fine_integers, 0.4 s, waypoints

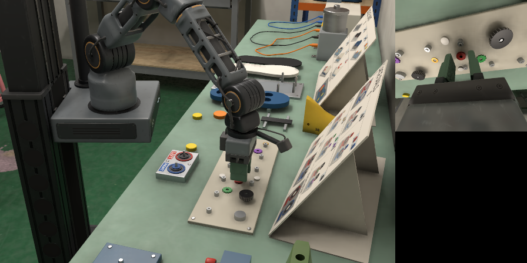R 422 -362 889, 0 0 -100, -27 -96 0, 29. Base. Camera 344 -1276 1469, -2 89 -46, 100 2 -1
42183,-36180,88891,31091,-4293,68,2942,0,0,0

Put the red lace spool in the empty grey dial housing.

42172,-36173,87342,31094,-4291,55,2942,9,0,-2
